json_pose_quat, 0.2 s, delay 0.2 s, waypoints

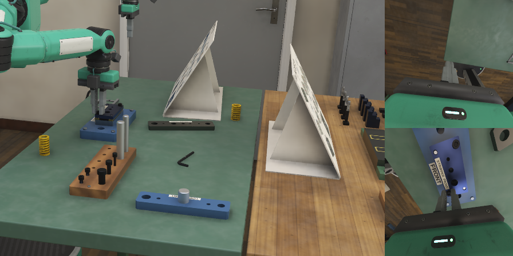R 357 -371 69, -1 0 -100, 91 -41 -1, 12. L 481 262 182, 0 0 -100, -29 -96 0, 0. Base. Camera 363 -1947 582, 16 93 -34, 99 -16 5
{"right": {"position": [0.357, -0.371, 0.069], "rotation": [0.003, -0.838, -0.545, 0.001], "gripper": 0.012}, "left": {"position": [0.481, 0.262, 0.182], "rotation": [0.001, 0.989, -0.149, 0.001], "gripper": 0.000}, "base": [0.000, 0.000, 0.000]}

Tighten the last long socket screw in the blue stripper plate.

{"right": {"position": [0.358, -0.371, 0.070], "rotation": [0.002, -0.839, -0.544, 0.000], "gripper": 0.018}, "left": {"position": [0.481, 0.263, 0.182], "rotation": [0.000, 0.989, -0.145, 0.002]}, "base": [0.000, 0.000, -0.001]}
